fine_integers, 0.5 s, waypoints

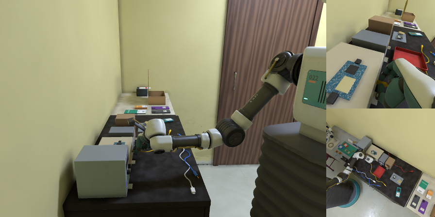R 560 -439 36, 45 -15 -88, -31 -95 0, 0, tips 15 36 106, 19 55 108, 7 45 63, -10 43 56, -22 42 51. Base. Camera 726 473 538, -31 -91 -30, -95 32 1
55980,-43885,3640,29388,-4621,7404,0,1516,3584,10579,1876,5461,10848,665,4541,6295,-1007,4282,5615,-2232,4153,5094,0,0,0

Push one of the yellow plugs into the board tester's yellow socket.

56244,-43990,3792,29317,-4608,7584,0,1575,4127,10335,1956,4936,10589,666,4544,6288,-1014,4296,5599,-2203,4155,5087,0,1,-2
